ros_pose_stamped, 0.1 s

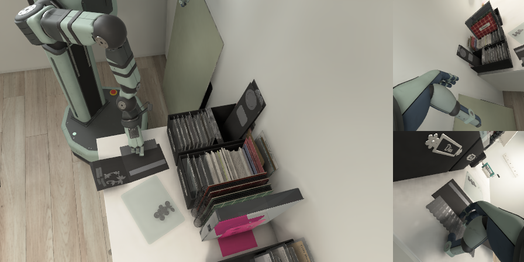R 469 -266 -2, 2 -2 -100, 74 -67 3, 26, tips 13 12 90, 13 64 91, 5 37 62, -8 34 55. L 378 79 424, 0 0 -100, -100 0 0, 81, tips 13 10 103, 18 -89 104, 3 -89 105, -11 -90 102. Camera 797 -655 1031, -15 48 -86, 87 48 12
right_pose: {position: {x: 0.4691, y: -0.2663, z: -0.0017}, orientation: {x: 0.914, y: 0.406, z: 0.003, w: 0.013}}
right_gripper: {position: 0.0260}
right_thumb: {thumb_x: 0.0129, thumb_y: 0.0120, thumb_z: 0.0905}
right_index: {index_x: 0.0134, index_y: 0.0643, index_z: 0.0911}
right_middle: {middle_x: 0.0053, middle_y: 0.0370, middle_z: 0.0618}
right_ring: {ring_x: -0.0083, ring_y: 0.0341, ring_z: 0.0553}
left_pose: {position: {x: 0.3780, y: 0.0789, z: 0.4242}, orientation: {x: -0.707, y: 0.707, z: -0.001, w: 0.000}}
left_gripper: {position: 0.0806}
left_thumb: {thumb_x: 0.0126, thumb_y: 0.0103, thumb_z: 0.1033}
left_index: {index_x: 0.0177, index_y: -0.0890, index_z: 0.1043}
left_middle: {middle_x: 0.0034, middle_y: -0.0895, middle_z: 0.1053}
left_ring: {ring_x: -0.0106, ring_y: -0.0901, ring_z: 0.1021}

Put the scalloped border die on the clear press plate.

right_pose: {position: {x: 0.4696, y: -0.2672, z: -0.0054}, orientation: {x: 0.914, y: 0.406, z: 0.002, w: 0.012}}
right_gripper: {position: 0.0194}
right_thumb: {thumb_x: 0.0139, thumb_y: 0.0170, thumb_z: 0.0905}
right_index: {index_x: 0.0144, index_y: 0.0593, index_z: 0.0911}
right_middle: {middle_x: 0.0053, middle_y: 0.0370, middle_z: 0.0619}
right_ring: {ring_x: -0.0082, ring_y: 0.0342, ring_z: 0.0546}
left_pose: {position: {x: 0.3788, y: 0.0782, z: 0.4241}, orientation: {x: -0.707, y: 0.707, z: -0.001, w: 0.001}}
